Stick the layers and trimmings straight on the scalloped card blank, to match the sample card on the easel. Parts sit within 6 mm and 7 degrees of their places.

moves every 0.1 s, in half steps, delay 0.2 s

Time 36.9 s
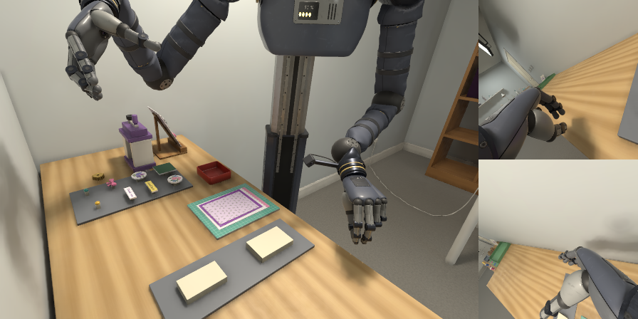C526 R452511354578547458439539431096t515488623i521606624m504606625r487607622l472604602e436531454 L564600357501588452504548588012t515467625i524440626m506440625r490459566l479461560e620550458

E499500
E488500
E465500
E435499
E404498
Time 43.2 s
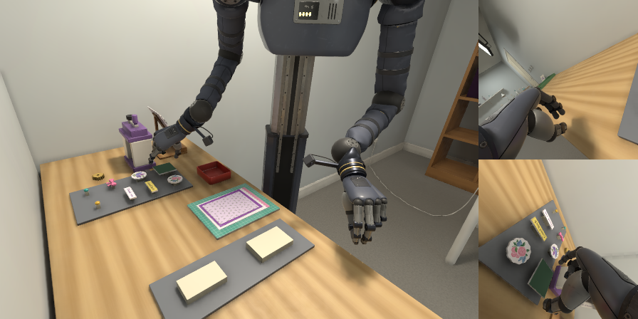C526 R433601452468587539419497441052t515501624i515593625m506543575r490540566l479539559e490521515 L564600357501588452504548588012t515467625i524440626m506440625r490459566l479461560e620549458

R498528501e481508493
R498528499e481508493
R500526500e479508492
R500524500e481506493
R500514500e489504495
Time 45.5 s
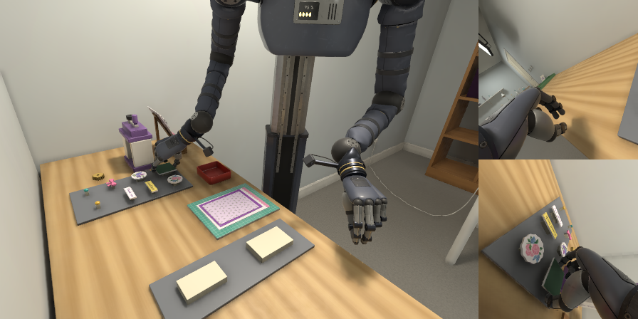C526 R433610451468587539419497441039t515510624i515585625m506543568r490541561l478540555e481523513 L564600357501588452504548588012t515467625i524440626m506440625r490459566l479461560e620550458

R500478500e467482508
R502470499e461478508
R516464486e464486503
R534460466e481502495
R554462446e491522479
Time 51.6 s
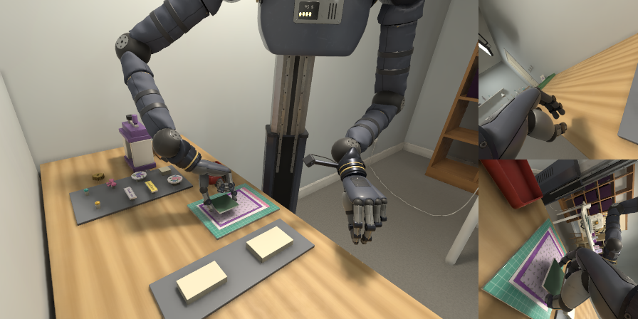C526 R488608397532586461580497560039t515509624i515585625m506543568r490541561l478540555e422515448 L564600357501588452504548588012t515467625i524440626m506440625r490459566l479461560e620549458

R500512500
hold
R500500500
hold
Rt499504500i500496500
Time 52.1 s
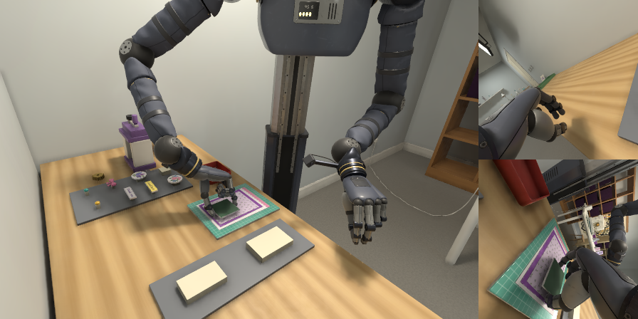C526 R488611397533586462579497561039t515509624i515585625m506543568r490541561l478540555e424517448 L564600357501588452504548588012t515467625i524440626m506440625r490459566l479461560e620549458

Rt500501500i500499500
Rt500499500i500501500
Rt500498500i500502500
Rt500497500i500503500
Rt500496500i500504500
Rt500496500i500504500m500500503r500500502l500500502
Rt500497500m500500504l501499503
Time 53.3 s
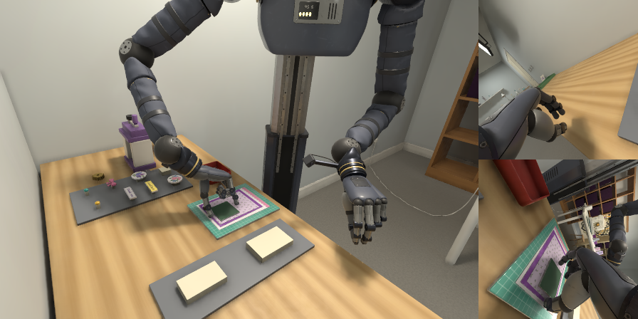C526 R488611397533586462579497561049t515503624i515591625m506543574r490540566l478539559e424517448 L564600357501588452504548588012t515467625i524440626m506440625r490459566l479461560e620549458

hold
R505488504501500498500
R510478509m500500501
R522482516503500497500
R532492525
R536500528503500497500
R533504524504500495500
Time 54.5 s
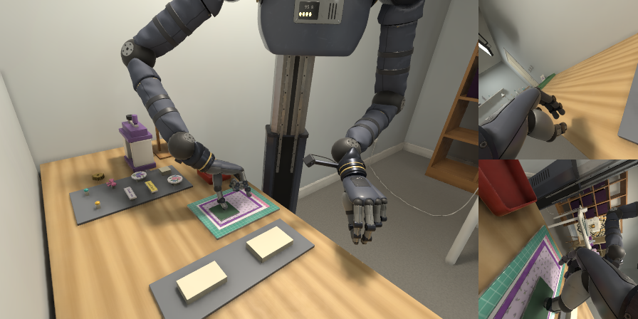C526 R497610404536586464579492561049t514503624i515591625m506543575r490540566l478539559e424518450 L564600357501588452504548588012t515467625i524440626m506440625r490459566l479461560e620549458

Rt505500501
Rt507500501
Rt508501501
R499506498t507505501i501495500
R499492498t505506500i500494500
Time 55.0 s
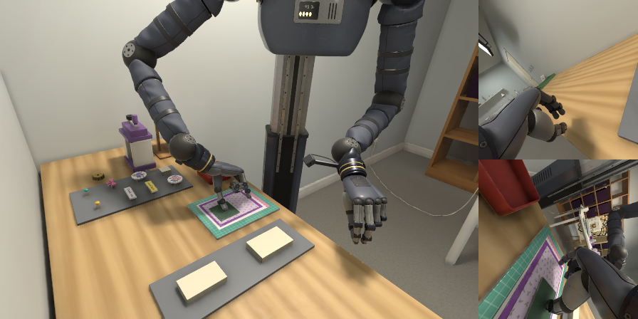C526 R498611404535586463579493561050t510502624i515591625m506543575r490540566l478539559e425519450 L564600357501588452504548588012t515467625i524440626m506440625r490459566l479461560e620549458

R497474497502496499500i500494500
R485464502502484499500t502505500
R471462509501470498500t500506500i500493500m500500499r500500499
R463470513501462498500t500501500i500499500m500501500r499500500
R459476514500462500500i500501500r499500500
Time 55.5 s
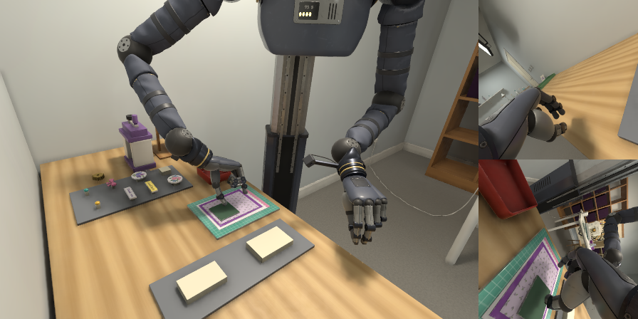C526 R494604405540586468572492569038t515510624i515583625m506543574r490540566l478539559e421514448 L564600357501588452504548588012t515467625i524440626m506440625r490459566l479461560e620549458

R455482515500462500500r500500501
R453484514500462500500
R452486516500462500500m500499500
R452488516500460500500
R454490516500460500500
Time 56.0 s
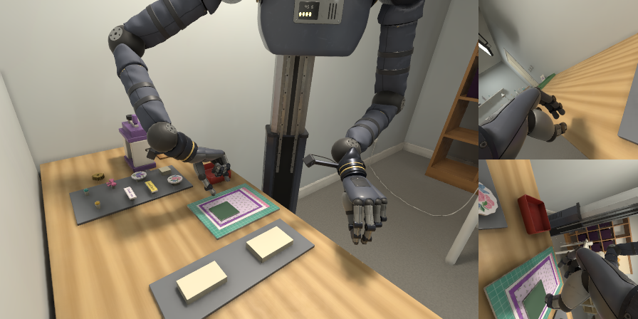C526 R483599410549586484543493590039t515510624i515583625m506544575r490540566l478539559e419509445 L564600357501588452504548588012t515467625i524440626m506440625r490459566l479461560e620549458

R454492516499462502500
R455492515499462502500
R455492515500462500500
R454494516500462500500
R454494516499462502500
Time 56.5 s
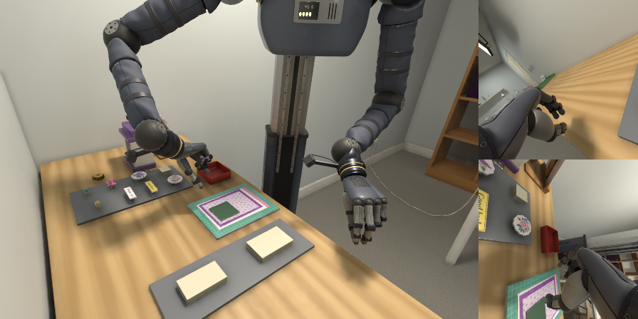C526 R470596415552586502508493599039t515509624i515583625m506543575r490540567l478539559e417506441 L564600357501588452504548588012t515467625i524440626m506440625r490459566l479461560e620549458

R454494516499462502500
R454494516500462500500
R454496516500462500500
R454498516499462502500
R454498516499462502500
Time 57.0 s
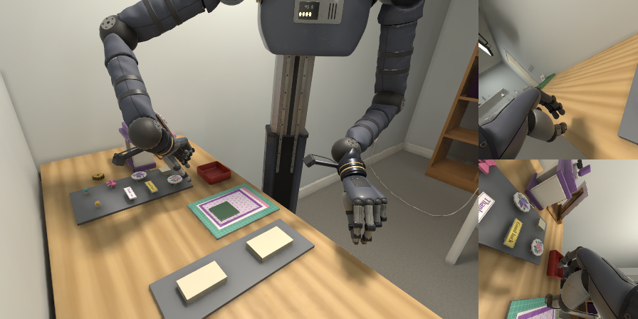C526 R457595420548586519472494596039t515509624i515583625m506543575r490540567l478539559e416504440 L564600357501588452504548588012t515467625i524440626m506440625r490459566l479461560e620549458

R454496516500462500500
R456498517500462500500
R456498517499462502500
R456500517499462502500
R456500517500462500500
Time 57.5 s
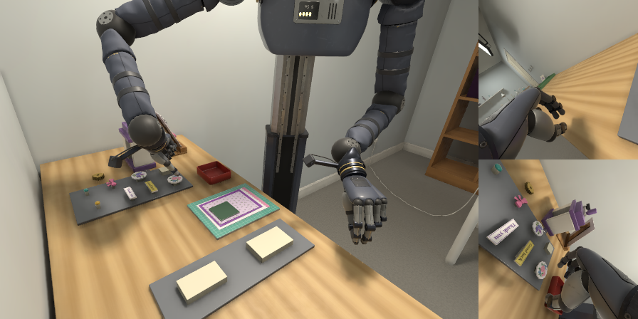C526 R444594425538586534441494580039t515509624i515583625m506543575r490540567l478539559e415501440 L564600357501588452504548588012t515467625i524440626m506440625r490459566l479461560e620549458

R455502519500462500500
R455502519500462500500
R455502519500462500500
R456504517498462501500
R458506518498462501500
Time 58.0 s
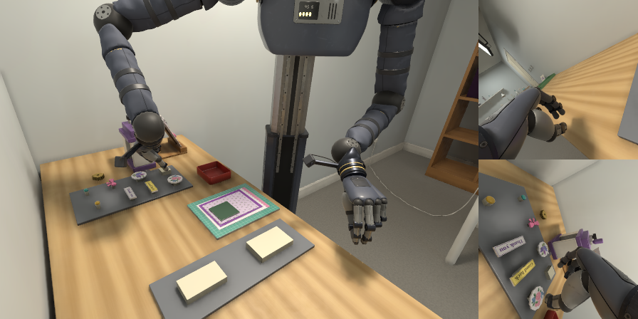C526 R432595431524586545416495554039t515509624i515583625m506543575r490540567l478539559e413497442 L564600357501588452504548588012t515467625i524440626m506440625r490459566l479461560e620549458

R458508518500462500500
R458512518500462500500
R458514518499462502500
R462522517498462501500
R469526514498464499500
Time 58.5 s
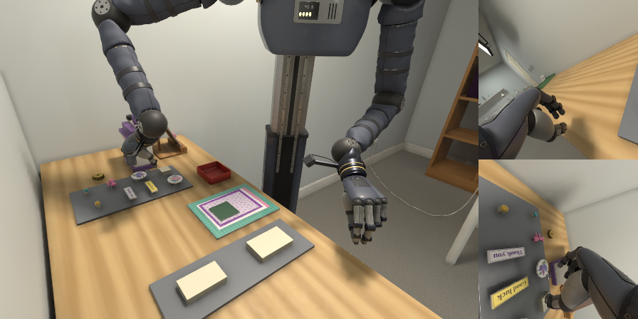C526 R419598436506586550403495522039t515509624i515583625m506543575r490540567l478539559e412493445 L564600357501588452504548588012t515467625i524440626m506440625r490459566l479461560e620549458

R481518509500478500500
R495506503500492500500
hold
hold
R499512502
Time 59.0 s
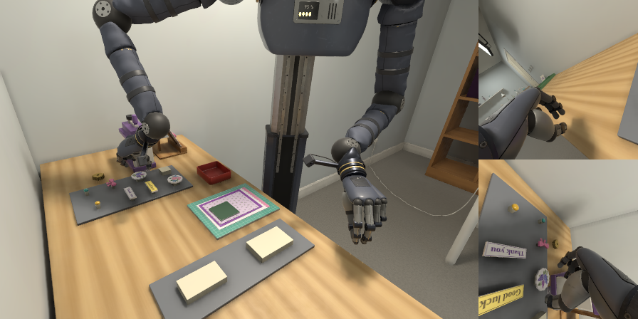C526 R415601438498587550400495504039t515509624i515583625m506543575r490540567l478539559e412493446 L564600357501588452504548588012t515467625i524440626m506440625r490459566l479461560e620549458

R498524501
R498530501
R500528500
R502526501
R500522500
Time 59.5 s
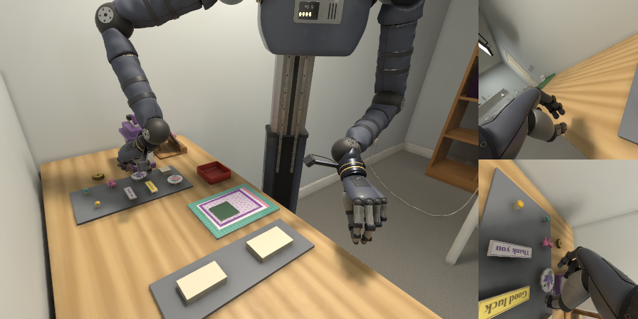C526 R415607438498587550400495505039t515509624i515583625m506543575r490540567l478539559e413498445 L564600357501588452504548588012t515467625i524440626m506440625r490459566l479461560e620549458

R500514500
hold
hold
R500500500501500498500
hold
hold
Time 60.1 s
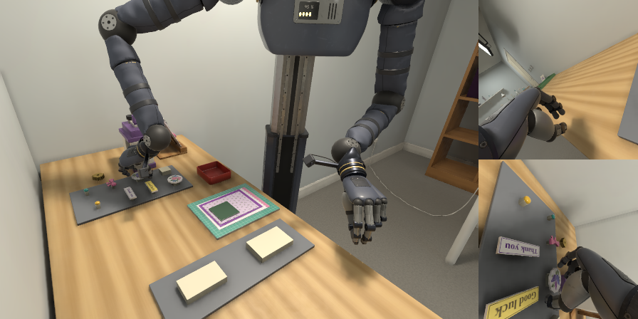C526 R415610438498587550400495505039t515509624i515583625m506543575r490540567l478539559e414501445 L564600357501588452504548588012t515467625i524440626m506440625r490459566l479461560e620549458

Rt500505500i500495500
hold
Rt500505500i500495500
Rt500504500i500495500
Rt500504500i500495500
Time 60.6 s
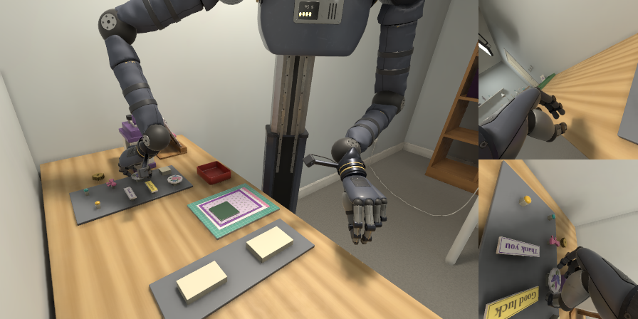C526 R414610438499586550400496505032t515514624i515579625m506543575r490540567l478539559e414500445 L564600357501588452504548588012t515467625i524440626m506440625r490459566l479461560e620549458

Rt500499500i500499500
Rt500503500i500497500m500500498r500500498l501500499
Rm500500497r500500497l501500498
Rt500505500i501496500m500500497r500500497l500500497
Rt500505500i501495500m500500497r500500497
Rm500500497l500501498
Ri500495499r500501498
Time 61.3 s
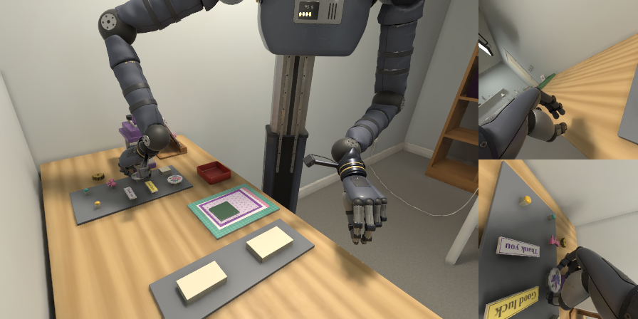C526 R414610438499586550400496505029t515516624i515576626m506543571r490540563l479539557e414500445 L564600357501588452504548588012t515467625i524440626m506440625r490459566l479461560e620549458

hold
hold
R500496500
R500488500
R500478500
R502472499500502500500
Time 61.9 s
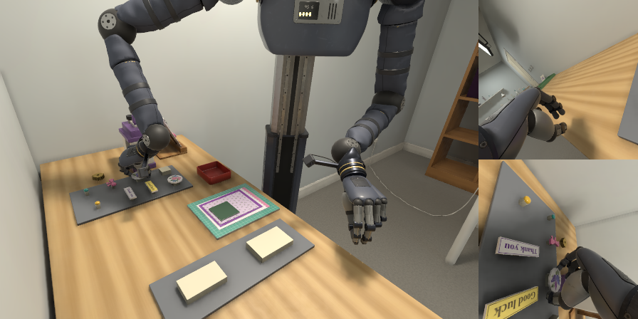C526 R414609438499586550400496505029t515515624i515575625m506543569r490541561l479540555e414500445 L564600357501588452504548588012t515467625i524440626m506440625r490459566l479461560e620549458

R509470496500516500500
R515472492500530500500
R520476487500536500500
R527480485500538500500
R529484483500540500500
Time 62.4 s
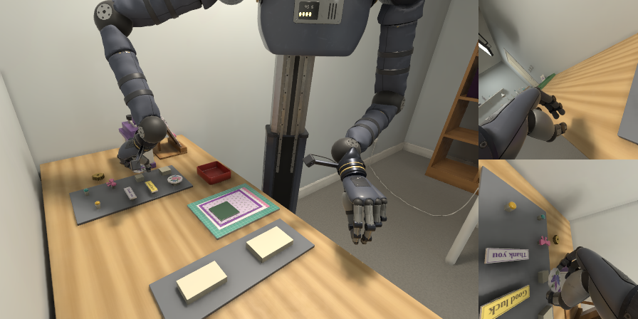C526 R418602436508587549403496522029t515515624i515575625m506543569r490541561l479540555e412495445 L564600357501588452504548588012t515467625i524440626m506440625r490459566l479461560e620549458

R529488483500538500500
R529490483500538500500
R529492483500538500500
R529492485500538500500
R529492485500538500500
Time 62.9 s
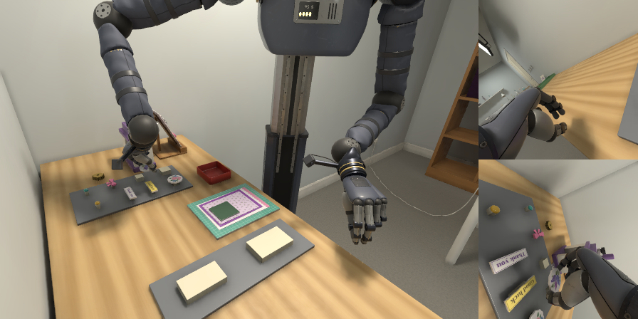C526 R426599431524587543417496555029t515515624i515575625m506543569r490541561l479540555e413497443 L564600357501588452504548588012t515467625i524440626m506440625r490459566l479461560e620549458

R531494486501538498500
R531496484501538498500
R531496484500538500500
R531496486500538500500
R531496486500538500500
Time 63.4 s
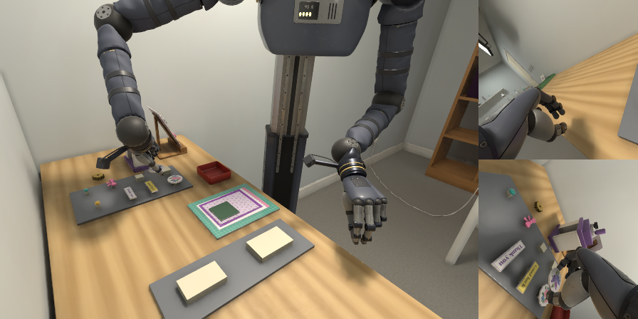C526 R435597427538587532441496581029t515515624i515575625m506543569r490541561l479540555e414498442 L564600357501588452504548588012t515467625i524440626m506440625r490459566l479461560e620549458

R531496486500538500500
R533496486500538500500
R533498486500538500500
R533498486499536498500
R531498484499536498500
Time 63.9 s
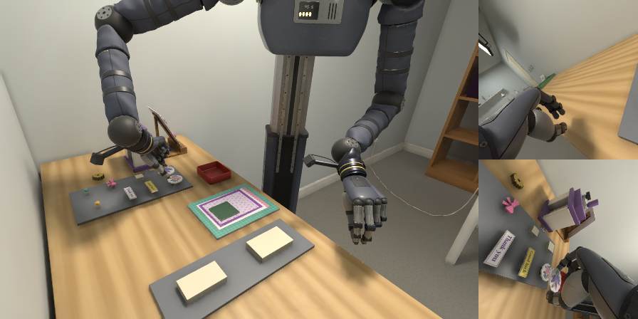C526 R444596422546587517474495596029t515515624i515575625m506543569r490541561l479540555e414499442 L564600357501588452504548588012t515467625i524440626m506440625r490459566l479461560e620549458

R531498486500538500500
R533500486500538500500
R533498486500538500500
R533500486500538500500
R533500484498538499500
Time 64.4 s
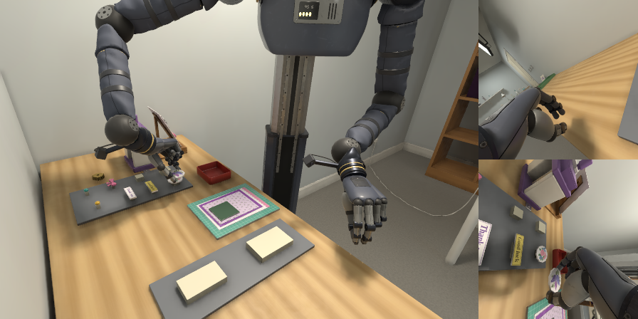C526 R453596417549587500508495600029t515515624i515575625m506543569r490541561l479540555e414498444 L564600357501588452504548588012t515467625i524440626m506440625r490459566l479461560e620549458

R535500485498538499500
R535500487501538498500
R535502487501538498500
R533502484498538499500
R533502484498538499500
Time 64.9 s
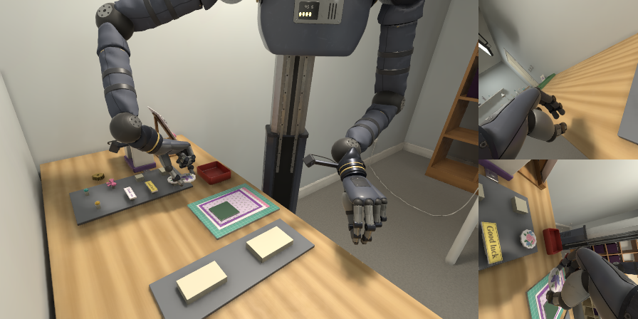C526 R462596413546587482543495590029t515515624i515575625m506543569r490541561l479540555e413497446 L564600357501588452504548588012t515467625i524440626m506440625r490459566l479461560e620549458

R535502487500538500500
R535504487500538500500
R535504485500536500500
R535504485498536499500
R535504485498538499500
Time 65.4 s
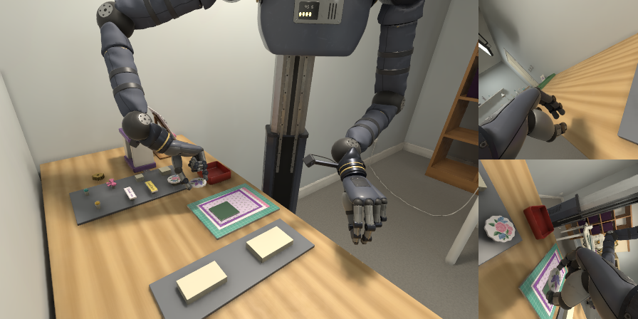C526 R471597408537587467571496570029t515515624i515575625m506543569r490541561l479540555e413496449 L564600357501588452504548588012t515467625i524440626m506440625r490459566l479461560e620549458

R535504485500538500500
R537506485500538500500
R535508485498538499500
R535510485498538499500
R535510485500538500500
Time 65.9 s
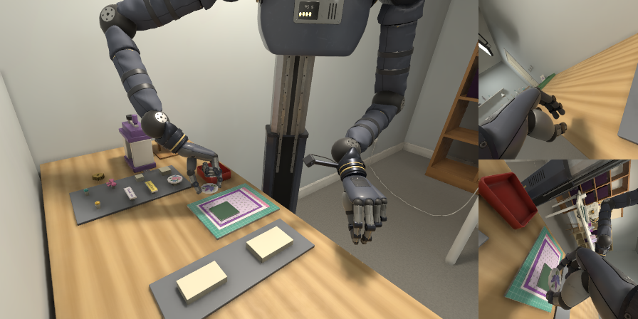C526 R480599403523587456591496541029t515515624i515575625m506543569r490541561l479540555e413498451 L564600357501588452504548588012t515467625i524440626m506440625r490459566l479461560e620549458

R535512487500538500500
R533516486498538499500
R530522488498538499500
R526522488500534500500
R514514494500520500500
